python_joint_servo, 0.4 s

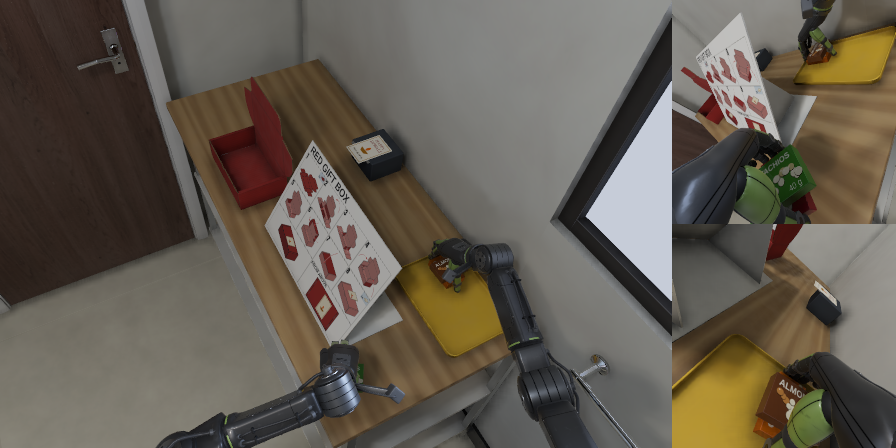R joints 55 9 -16 47 28 -63 -17, 700 -190 29, 2 0 -100, 94 35 2, 96, tips 15 -10 124, 21 102 125, 4 104 126, -13 104 122, -27 99 105. L joints 53 41 -60 132 37 -94 61, 412 106 108, -1 0 -100, -98 21 1, 80, tips 16 0 125, 21 -95 126, 4 -96 125, -12 -95 121, -28 -93 108. Torso joints 394. Base. Camera -7 204 1188, 60 -9 -79, -12 -99 3
right.servo_j([0.967, 0.156, -0.280, 0.824, 0.497, -1.106, -0.294])
right.gripper.move(0.096)
right.move_thumb(0.015, -0.010, 0.124)
right.move_index(0.021, 0.102, 0.125)
right.move_middle(0.004, 0.104, 0.126)
right.move_ring(-0.013, 0.104, 0.122)
right.move_little(-0.027, 0.099, 0.105)
left.servo_j([0.926, 0.708, -1.050, 2.304, 0.651, -1.644, 1.065])
left.gripper.move(0.080)
left.move_thumb(0.016, 0.000, 0.125)
left.move_index(0.021, -0.095, 0.126)
left.move_middle(0.004, -0.096, 0.125)
left.move_ring(-0.012, -0.095, 0.121)
left.move_little(-0.028, -0.093, 0.108)
torso.move(0.394)
base.move(0.000, 0.000, 0.000)

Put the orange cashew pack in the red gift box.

right.servo_j([0.948, 0.162, -0.279, 0.852, 0.497, -1.115, -0.289])
right.move_index(0.022, 0.104, 0.124)
right.move_little(-0.028, 0.103, 0.103)
left.gripper.move(0.066)
left.move_thumb(0.016, -0.010, 0.126)
left.move_index(0.021, -0.090, 0.127)
left.move_middle(0.005, -0.094, 0.125)
left.move_ring(-0.012, -0.093, 0.122)
